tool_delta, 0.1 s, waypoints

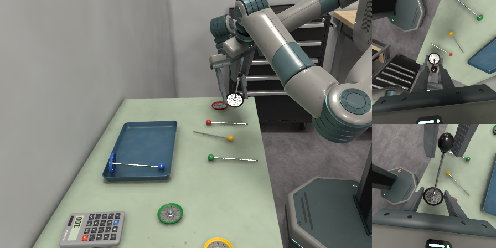R 145 500 985, 14 91 -38, -98 8 -18, 66. L 149 380 918, -2 87 50, -86 24 -45, 33. Camera 609, -4 52 85, 100 7 0

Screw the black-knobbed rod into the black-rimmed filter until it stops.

R501499501499500501490 L500500500500500467500
